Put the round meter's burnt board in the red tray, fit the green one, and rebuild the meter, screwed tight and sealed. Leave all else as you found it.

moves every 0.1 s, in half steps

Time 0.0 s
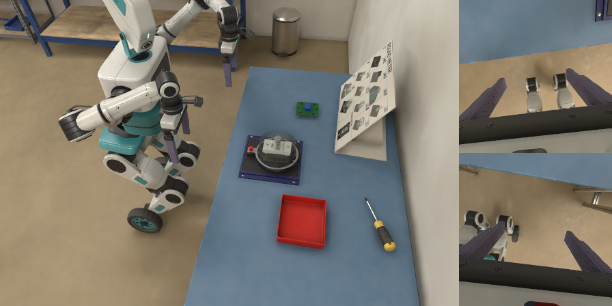C549 R448727457500600500480500402128e379680440 L492728559500600500481500402128e466674628

hold
R500496500 L500496500
R500484500e500484500 L500486500e500484500
R500470500e500468500 L500470500e500468500
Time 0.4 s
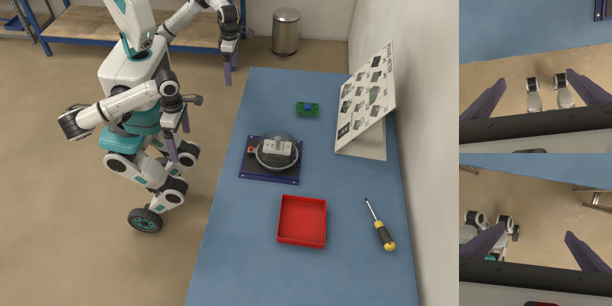C549 R449725457500600500480500402128e379679440 L492726559500600500481500402128e466672628

R500458500e500460500 L500458500e500460500
R500450500e500456502 L500450500e498458498
R500450500e500456502 L500450500e498458498
R500458500e500458500 L500458500e500460500
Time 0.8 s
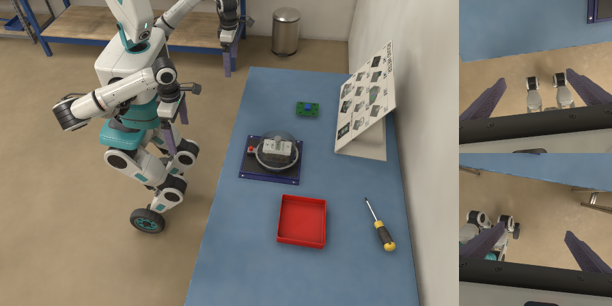C549 R448714457500600500480500402128e379670440 L492715559500600500481500402128e466663628

R500462500e500460500 L500462500e500460500
R500464500e500462500 L500464500e500460500
R500462500e500462500 L500460500e500460500
R500460500e500460500 L500460500e500460500
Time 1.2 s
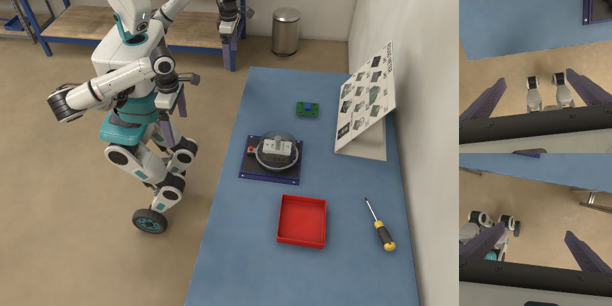C549 R448705457500600500480500402128e379661440 L492706559500600500481500402128e466654628

R500460500e500460500 L500460500e500460500
R500462500e500460500 L500462500e500462500
R500468500e500464498 L500468500e502464502
R500480500e498472496 L500480500e504470504
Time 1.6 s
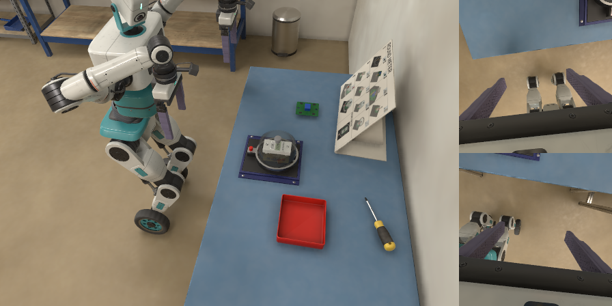C549 R448698457500600500480500402128e379652440 L492698559500600500481500402128e466645628

Re500488496
hold
hold
hold
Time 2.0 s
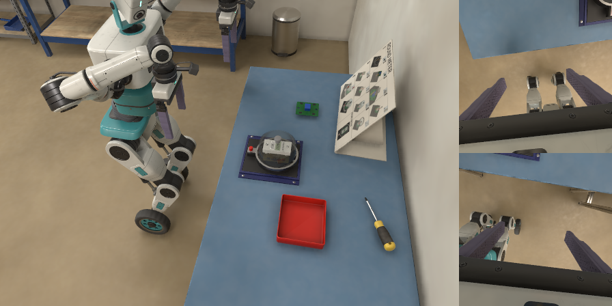C549 R448698457500600500480500402128e379651440 L492698559500600500481500402128e466644628

hold
hold
R498500498
R496500494500502500500
R492502492502506498500
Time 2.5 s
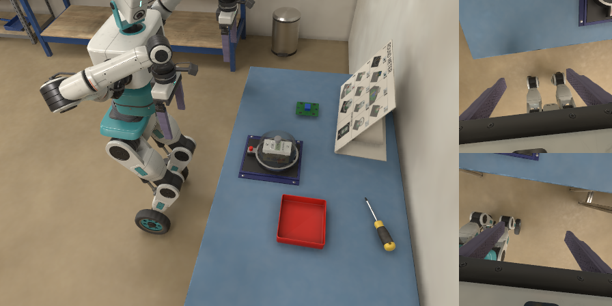C549 R448698457500600500479500402128e378651439 L492698559500600500481500402128e466644628

R488504488504508498500e482510496
R486506484504510498500e478512496
R484506482504512498500e476516494
R482510482506512498500e474522490
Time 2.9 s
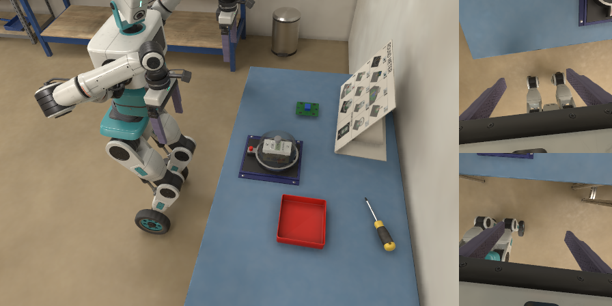C549 R444699453502600504471505404128e374654438 L492698559500600500481500402128e466644628

R480514482508514498500e472528488
R480518484508514498500e472534488
R480522486510514498500e474538488
R482526490512512498500e476540488
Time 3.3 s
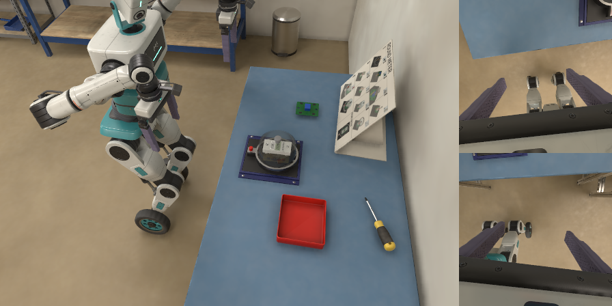C549 R440703450505599511461513409128e367662435 L492698559500600500481500402128e466644628

R484528494512512498500e480546486
R488530500512510498500e486550486
R494534508512508500500e492552486
R498534514514506500500e500554486
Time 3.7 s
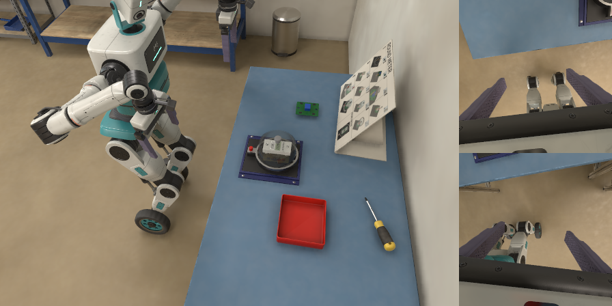C549 R438711451508597521455522413128e364674432 L492698559500600500481500402128e466644628

R504534520514504500500e508554486
R508532526512500500500e516554486
R512530532510498502500e524548488
R518526538508494502500e534544488
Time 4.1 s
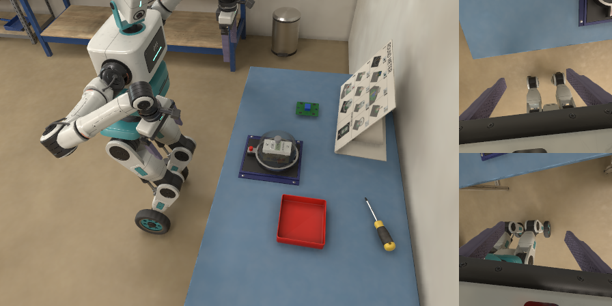C549 R440717457508595529455530416128e367685429 L492698559500600500481500402128e466644628

R520524542506492502500
R522518544504490500500e546538492
R522514546502490502500e548522494 Le500496502
R522510548500488502500e550512496 Le498500500
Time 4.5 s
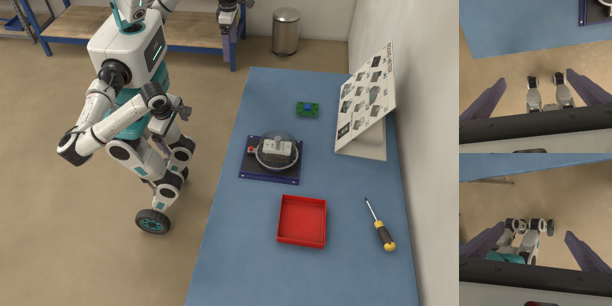C549 R445721466504595532461531413128e377693427 L492698559500600500481500402128e466643629

R524506550496486502500e560506498 Le498502498
R522502546492486500500e562498498
R518500540490488500500e552492502 Le500500500
R514498536488488500500e548484504 Le500500500
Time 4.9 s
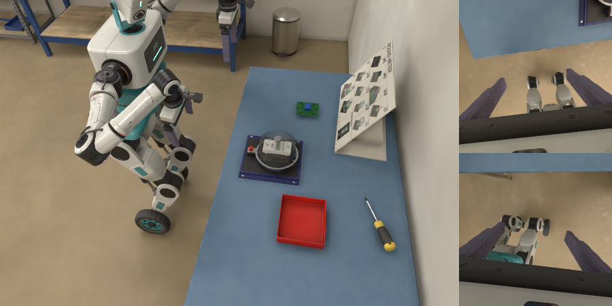C549 R449722476500597526470525408128e390693427 L492698559500600500481500402128e466643628

R514496530486490500500e544480506
R512496526486490500500e542476508
R508496522486492500500e536476508
R506494516486494498500e528476508
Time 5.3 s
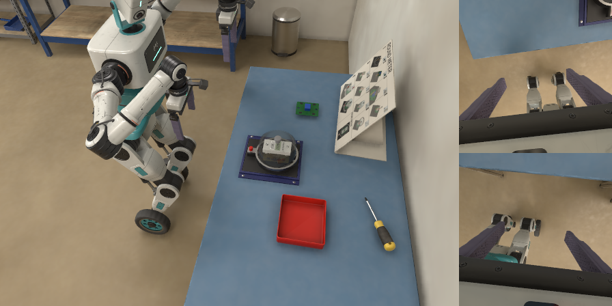C549 R452721482499599514476514404128e400688429 L492698559500600500481500402128e466643628

R506494512486494498500e524474508
R506494510486494498500e522474508
R504494506488496498500e518472510
R504494504490498498500
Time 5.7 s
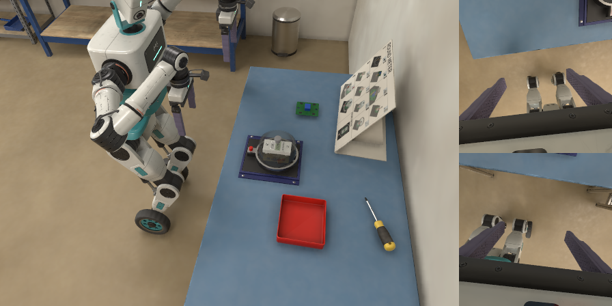C549 R453719483500600504480504402128e404682431 L492698559500600500481500402128e466643628

R502496504492498500500
R502498502494498500500e506486504
hold
hold
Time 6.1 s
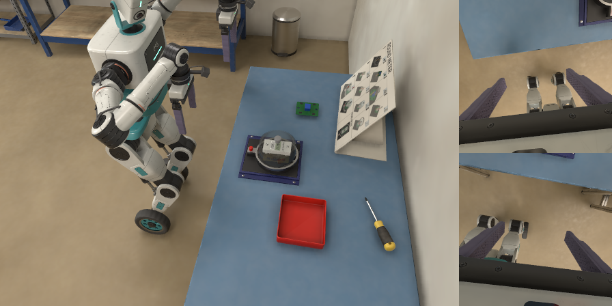C549 R453719484500600500481500402128e406679432 L492698559500600500481500402128e466644628

R498500500500500500500
hold
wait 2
B500500494
B500500481
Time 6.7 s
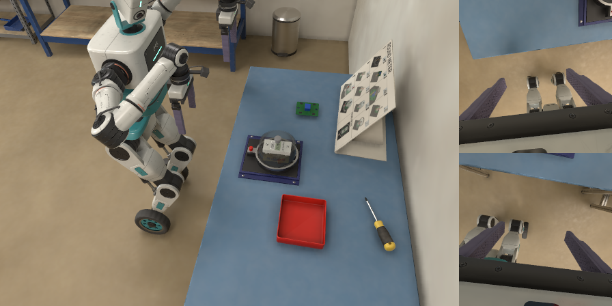C549 R453719483500600500480500402128e405679431 L492698559500600500480500402128e466644628

B500500466
B500500452
R498500498 L500500498 B500500441
L500500498 B500500434
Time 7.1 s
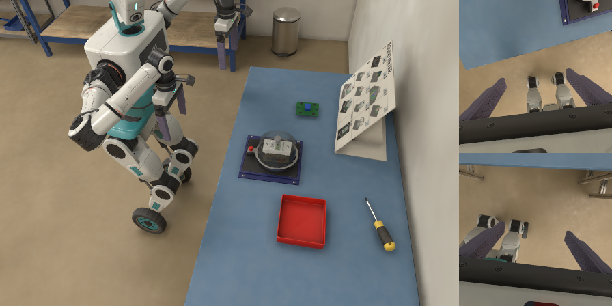C549 R440719474500600500467500406128e386679430 L490698543500600500467500406128e474644616

L498500498 B500500432
B500500436
L500500500 B500500443
B500500454
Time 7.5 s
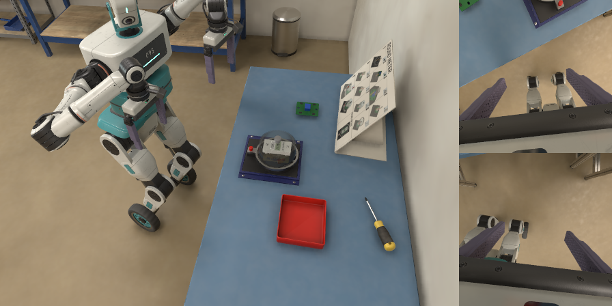C549 R421719465500600500449500414128e359679432 L483698522500600500449500414128e482644596

B500500469
R502500500 L502500502 B500500485
R504500502 L502500504 B504500497
B513500501
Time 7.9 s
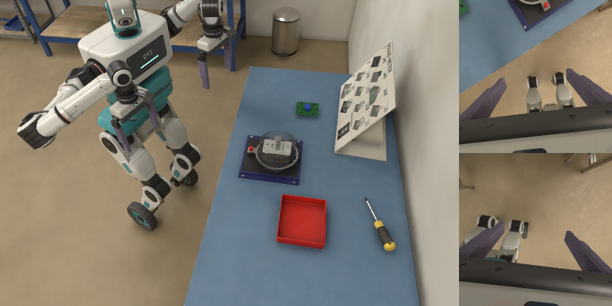C549 R415719462500600500444500417128e352679433 L481698517500600500444500417128e484644590

B526500500
B538500499
B547500499
B554500500
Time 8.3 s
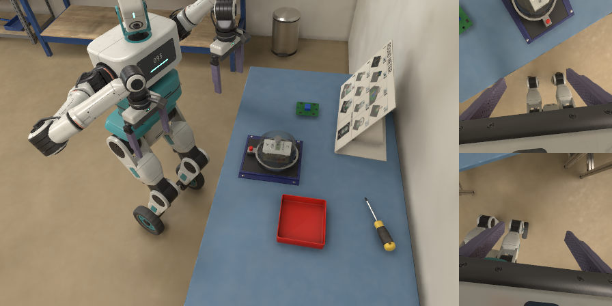C549 R428719454500600500444500417128e365679424 L494698508500600500444500417128e497643582

B559500500
B563500499
B563500499
B561500499
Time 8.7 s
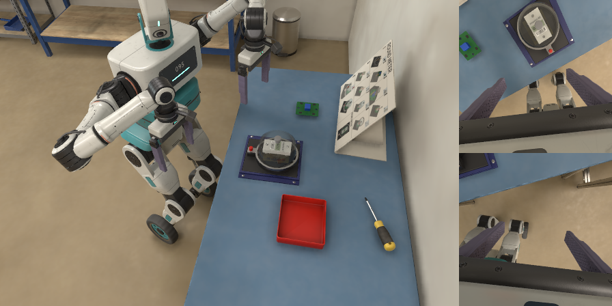C549 R451719438500600500444500417128e387679409 L517698492500600500444500417128e520644566

B556500499
B549500500
B540500500
B531500500
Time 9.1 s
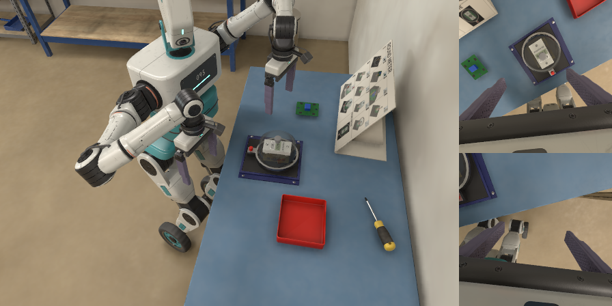C549 R469719426500600500444500417128e406679397 L535698480500600500444500417128e538644554

B519500500
B507500500
hold
hold
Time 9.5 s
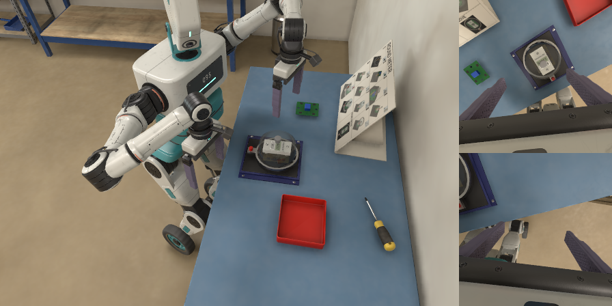C549 R473719423500600500444500417128e410679394 L539698477500600500444500417128e542644551

hold
hold
hold
hold
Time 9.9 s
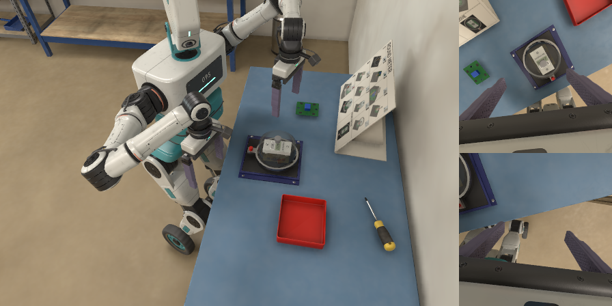C549 R473719423500600500444500417128e409679394 L539698477500600500444500417128e542644551

L484524500500494500460
L468550500500488500460
L456570500500482500460
L446580500500478500460e502504496
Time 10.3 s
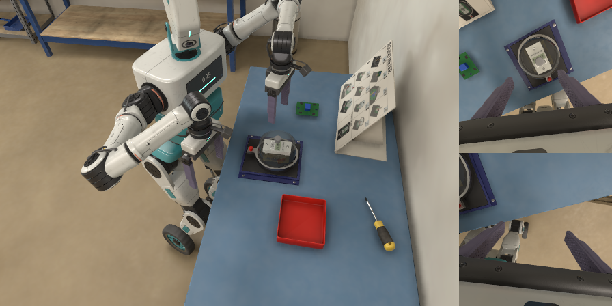C549 R473719423500600500444500417128e410679394 L531710477500600500453500412083e543645551

L442584500500478500460e500502490
L442586500500478500462e500506484
L444586500500478502500e498508476
L446586500498478502500e494508472
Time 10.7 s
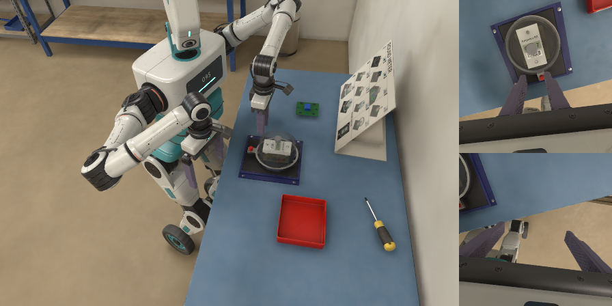C549 R473719423500600500444500417128e410679394 L519729477500600501469501405038e543646547

L448588498498480500500
L454586500500484500500
L468572500500488502500
L484554500
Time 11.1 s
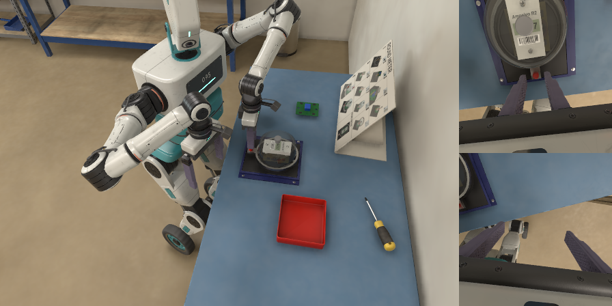C549 R473719423500600500444500417128e410679394 L510747477500600501480501402038e541649539

L492530500498498500500
hold
hold
L502498500
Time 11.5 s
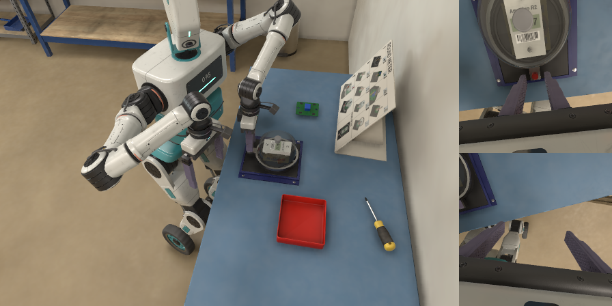C549 R473719423500600500444500417128e410679394 L510749477500600500480500402038e541650537

hold
hold
L500510500
L500522502e498504492
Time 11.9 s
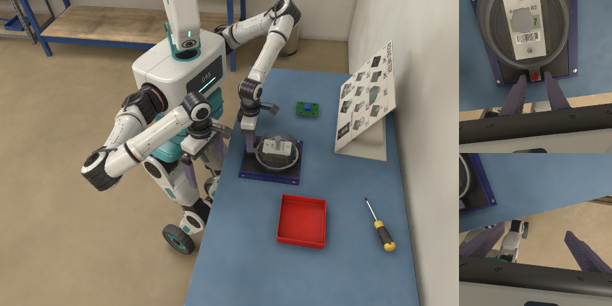C549 R473719423500600500444500417128e410679394 L510751477500600500480500402038e542651537

L500524502e498504492
L500520500e500506492
L500512500
hold
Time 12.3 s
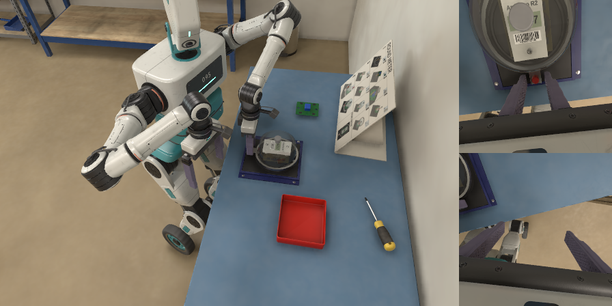C549 R473719423500600500444500417128e410679394 L510754477500600500480500402038e541652536

hold
L500500500500500500463
hold
hold
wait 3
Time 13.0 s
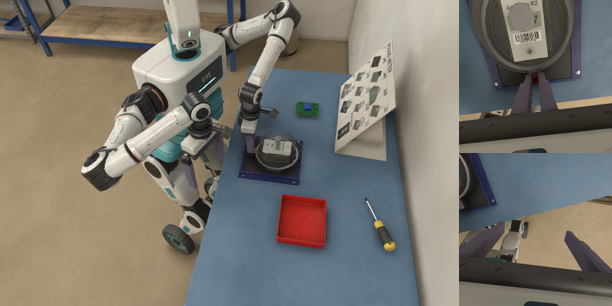C549 R473719423500600500444500417128e410679394 L510754477500600500480500402013e541652536

hold
hold
L500492500
L500486500
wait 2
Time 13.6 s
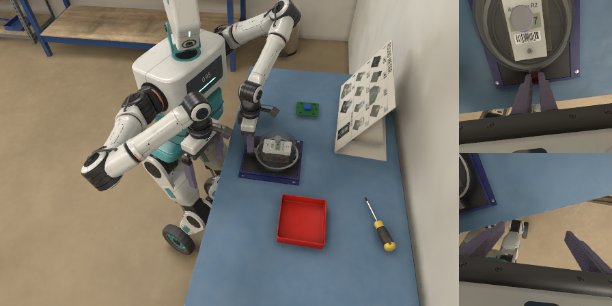C549 R473719423500600500444500417128e410679394 L510752477500600500480500402013e541651536

L500500500
hold
L500496500
L500476500
L502452500
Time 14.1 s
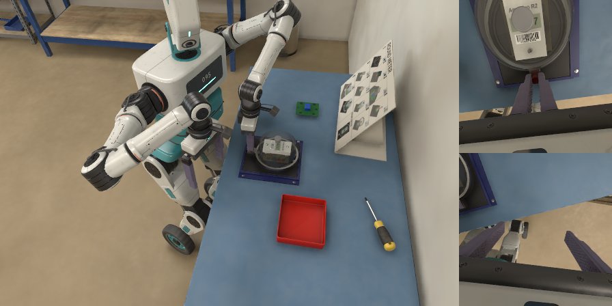C549 R473719423500600500444500417128e410679394 L510750477500600500480500402013e541650537

L508436502
L518430506
L540432512e506482544
L564440518e512488552
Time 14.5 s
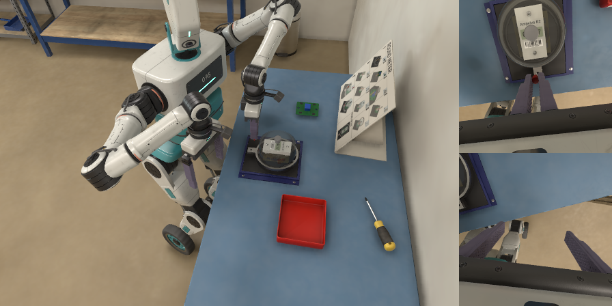C549 R473719423500600500444500417128e410679394 L514735479500600499480499402013e542646545

L584460524e522504554
L596482528e526514552
L600496528e526520546
L598504528e524522540
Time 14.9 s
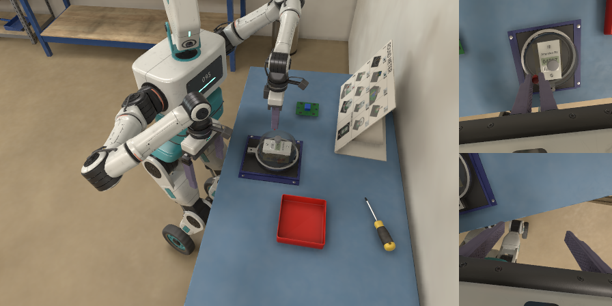C549 R473719423500600500444500417128e409679394 L535730484500600499480499402013e548649557

L594516528e522524534
L592530526e522530528
L584550522e522536520
L574566520e522538512
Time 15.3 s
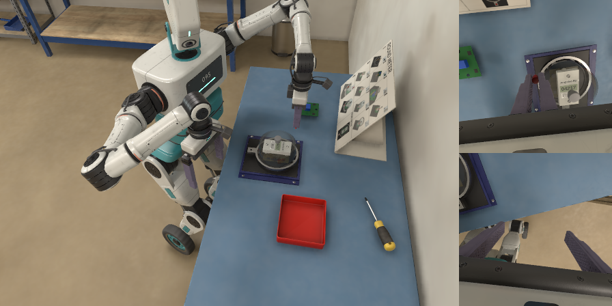C549 R473719423500600500444500417128e409679394 L555737490499600500480500402013e553655564

L572570520e520538510
L570570520
L560566518
L548556512
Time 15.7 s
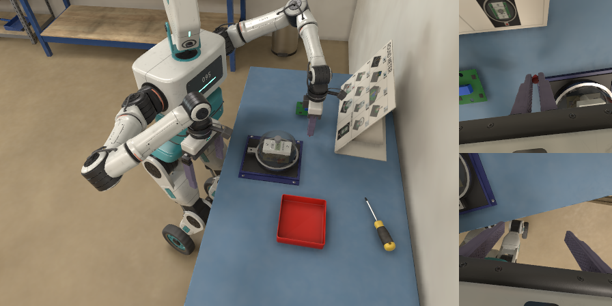C549 R473719423500600500444500417128e410679394 L569752494500600500480500402013e557665566

L528544508
L508532502
L500516500
hold
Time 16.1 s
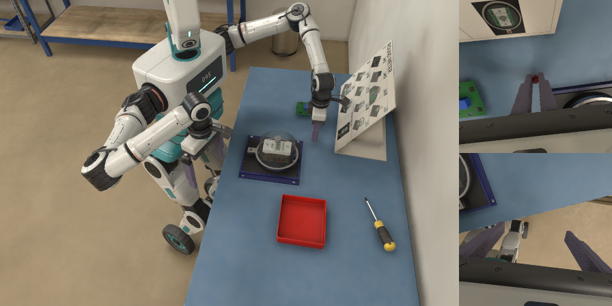C549 R473719423500600500444500417128e410679394 L573759495500600500480500402013e559668565

L500500500
hold
L500500500500500500524
hold
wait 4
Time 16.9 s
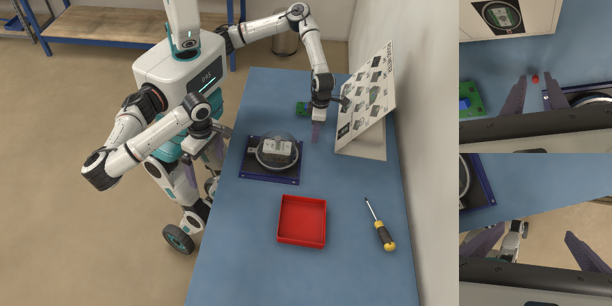C549 R473719423500600500444500417128e410679394 L573759495500600500480500402037e559668565

hold
hold
hold
hold
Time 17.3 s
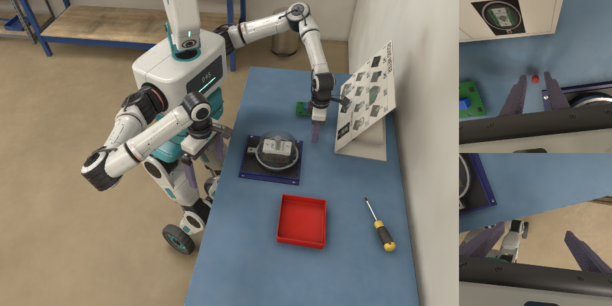C549 R473719423500600500444500417128e410679394 L573759495500600500480500402037e559668565

hold
hold
L486478496500500500510
L472454492
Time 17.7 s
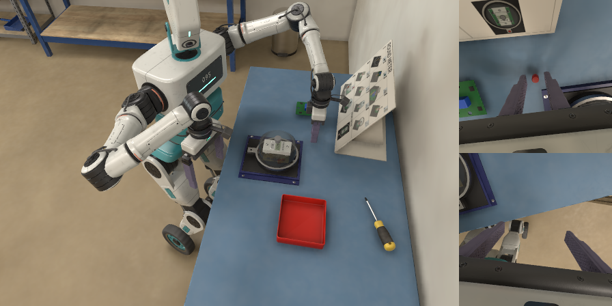C549 R473719423500600500444500417128e410679394 L572758495500600500480500402037e558668565

L456434486e484460496
L442428484e480454494
L434430482e480458492
L428434480e480462486
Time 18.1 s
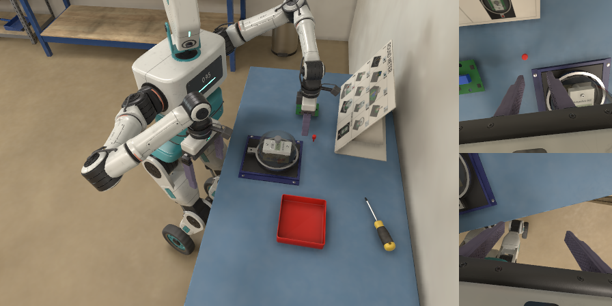C549 R473719423500600500444500417128e410679394 L560742491501600500480500402047e554658565

L422442478e478462480
L418452476
L412462474
L408474474
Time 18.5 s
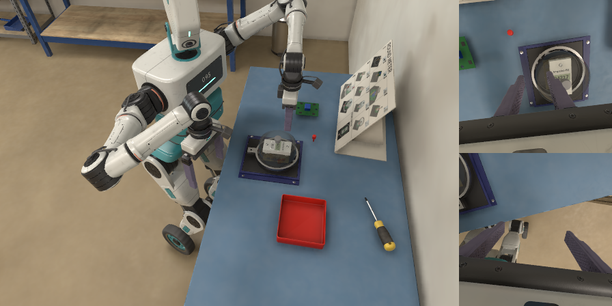C549 R473719423500600500444500417128e410679394 L542731486501600500480500402047e549651560

L408498474
L408520474e478484452
L412534474500500502500e476488446
L416544476e478498444
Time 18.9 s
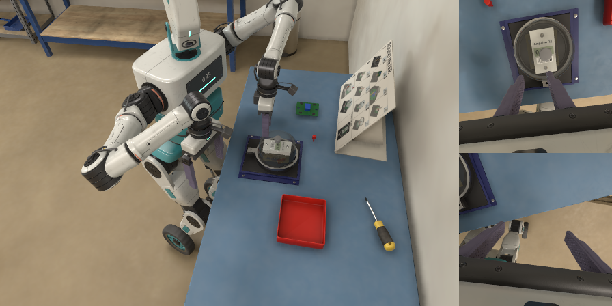C549 R473719423500600500444500417128e410679394 L522734481501600500480500402047e544647549

L432560480e486510446
L452574486e492518450
L472568492
L488552496
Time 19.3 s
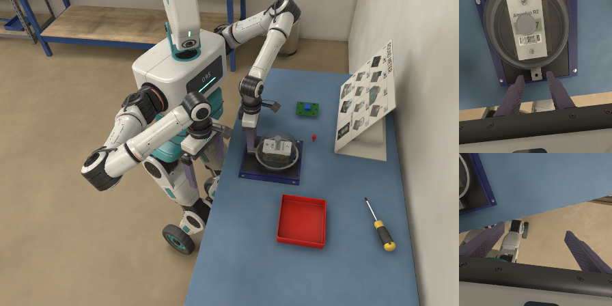C549 R473719423500600500444500417128e410679394 L510749478501600501480501402047e541650538

L496528498
hold
hold
hold
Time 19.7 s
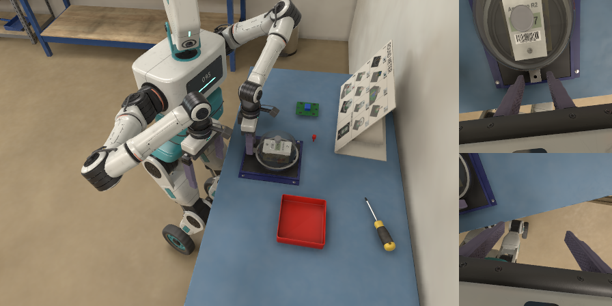C549 R473719423500600500444500417128e410679394 L510752477500600500480500402047e542651536

L500516500
L500530500500500500460
L500522502500500500460
L500506500500500500460
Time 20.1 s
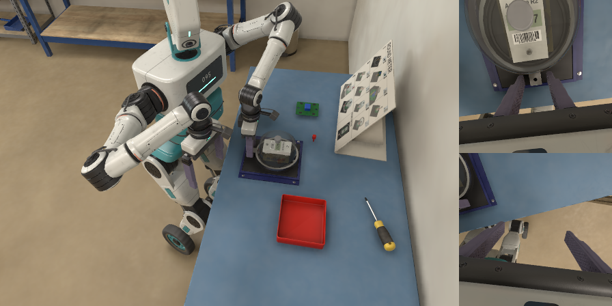C549 R473719423500600500444500417128e410679394 L510756477500600500480500402047e542653535

L500500500
L500500500500500500461
hold
hold
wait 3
